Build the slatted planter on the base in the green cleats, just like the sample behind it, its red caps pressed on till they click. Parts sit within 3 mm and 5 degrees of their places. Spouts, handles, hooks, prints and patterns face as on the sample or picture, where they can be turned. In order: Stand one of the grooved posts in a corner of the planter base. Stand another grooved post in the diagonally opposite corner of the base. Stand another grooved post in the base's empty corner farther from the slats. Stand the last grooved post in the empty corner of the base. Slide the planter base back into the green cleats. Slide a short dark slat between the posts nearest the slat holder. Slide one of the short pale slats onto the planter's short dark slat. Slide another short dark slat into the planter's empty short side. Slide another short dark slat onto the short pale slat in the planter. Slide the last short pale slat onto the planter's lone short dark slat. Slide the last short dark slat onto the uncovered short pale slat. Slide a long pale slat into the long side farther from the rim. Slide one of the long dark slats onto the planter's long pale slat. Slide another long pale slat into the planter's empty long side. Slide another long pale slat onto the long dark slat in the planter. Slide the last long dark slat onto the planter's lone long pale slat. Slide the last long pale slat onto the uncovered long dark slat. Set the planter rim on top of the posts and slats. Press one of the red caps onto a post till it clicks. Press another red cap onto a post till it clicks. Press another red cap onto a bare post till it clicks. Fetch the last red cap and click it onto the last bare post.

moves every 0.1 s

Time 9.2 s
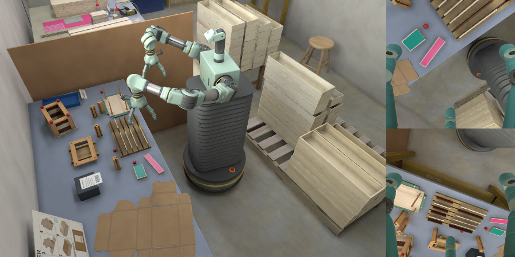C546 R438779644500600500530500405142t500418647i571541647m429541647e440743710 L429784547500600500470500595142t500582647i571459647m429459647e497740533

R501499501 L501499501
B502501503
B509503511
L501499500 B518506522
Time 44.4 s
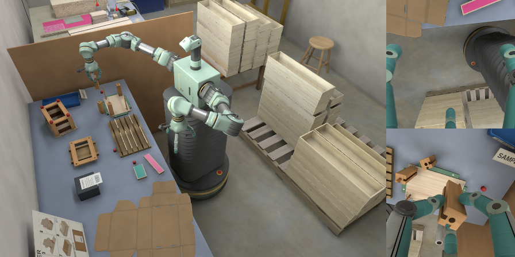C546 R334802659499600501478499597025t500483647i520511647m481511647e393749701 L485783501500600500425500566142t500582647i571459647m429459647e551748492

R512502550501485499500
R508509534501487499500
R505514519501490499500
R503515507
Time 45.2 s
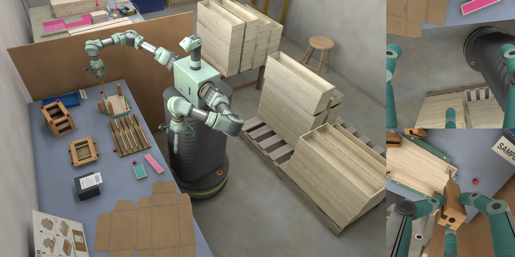C546 R338808675500600502458498591025t500483647i520511647m481511647e397753713 L485783501500600500425500566142t500582647i571459647m429459647e550748492

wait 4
R502498500
hold
hold
hold
R502501500498500501500
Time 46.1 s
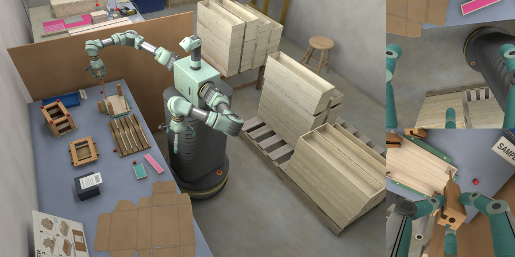C546 R338807675500600502458498591025t500483647i520511647m481511647e397753713 L485783501500600500425500566142t500582647i571459647m429459647e551748492

R502503500496501502500
R502505500
R501505501
R501506501
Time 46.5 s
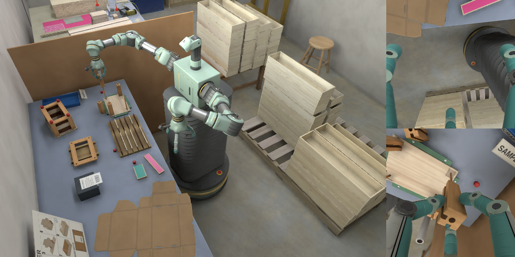C546 R338809675498600499459500591025t500483647i520511647m481511647e398755715 L485783501500600500425500566142t500582647i571459647m429459647e551748492

R501507500
R501512500
R501518500
R501528501
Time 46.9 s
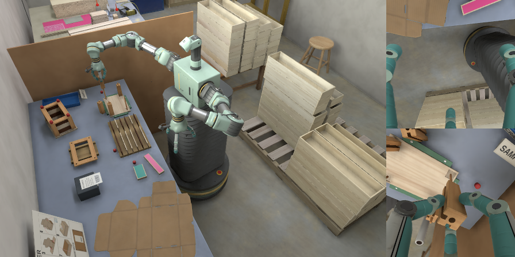C546 R338813675498600499459500591025t500483647i520511647m481511646e398757715 L485783501500600500425500566142t500582647i571459647m429459647e551748492

R502535501
R502540500
R502541500
R501540500
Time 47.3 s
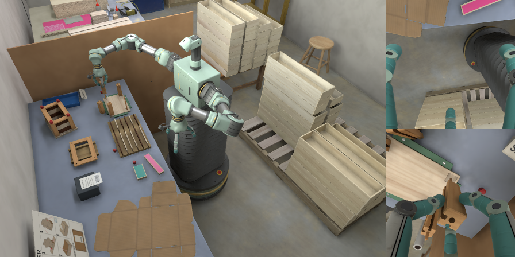C546 R338827675498600499459500591025t500483647i520511647m481511646e397762716 L485783501500600500425500566142t500582647i571459647m429459647e551748492

R501537500
R501529500
R501521500
R501512500
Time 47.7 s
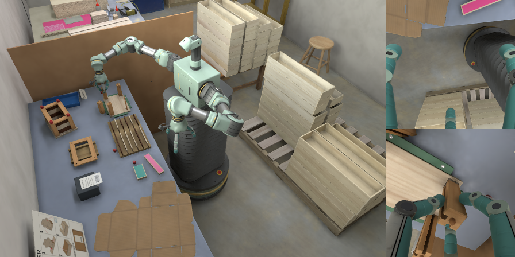C546 R338838675498600499459500591025t500483647i520511647m481511646e396767715 L485783501500600500425500566142t500582647i571459647m429459647e551748492

R502508500
hold
hold
hold
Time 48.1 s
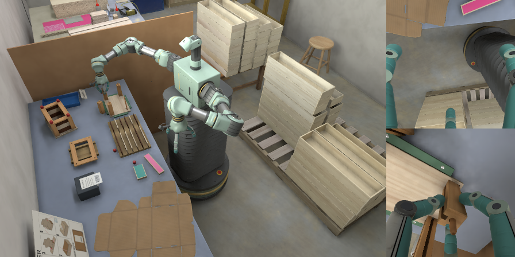C546 R338841675498600499459500591025t500483647i520511647m481511646e396768715 L485783501500600500425500566142t500582647i571459647m429459647e551748492

Rt500489500i509505500m490506500
Rt500487498i511506500m490506499
Rt500490496i511506499m491505498
Rt500486499i509505499m491505499
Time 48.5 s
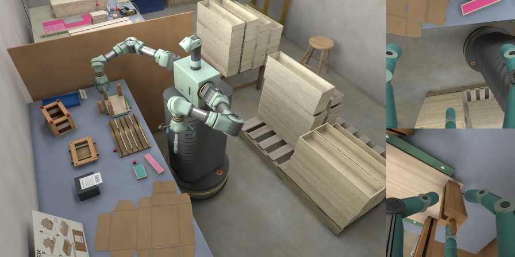C546 R338841675498600499459500591047t500472644i529517647m472516645e396768715 L485783501500600500425500566142t500582647i571459647m429459647e551748492

Rt500492502i502502500m497502501
Rt500496503i499500501m499500502
Ri498499500
hold
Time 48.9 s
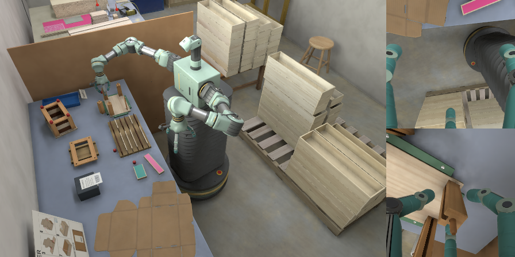C546 R338841675498600499459500591053t500466647i529517646m470517647e396768715 L485783501500600500425500566142t500582647i571459647m429459647e551748492

Rm501499500
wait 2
R501489501
R501478501
R501466500500502500500
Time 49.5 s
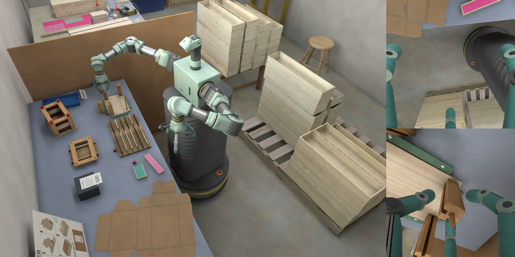C546 R338837675498600499459500591052t500466647i529517646m470517647e396767716 L485783501500600500425500566142t500582647i571459647m429459647e551748492

R501461499500505500500e501484498
R501464495500511500500e499483494
R501471490500517500500
R502484481500521499500
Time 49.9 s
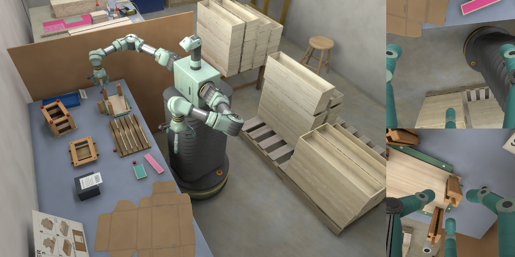C546 R338826673498600499472500596052t500466647i529517646m470517647e397762715 L485783501500600500425500566142t500582647i571459647m429459647e551748492

R502493474500523499500
R502501468500524499500
R501504466500524500500
R501506465500523500500
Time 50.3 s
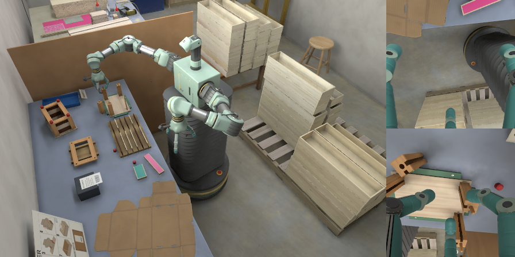C546 R337826663498600500500500600052t500466647i529517646m470517647e393761709 L485783501500600500425500566142t500582647i571459647m429459647e550748492

R502506464500523499500
R502506464500523499500
R502506464500524499500
R502506465500523500500
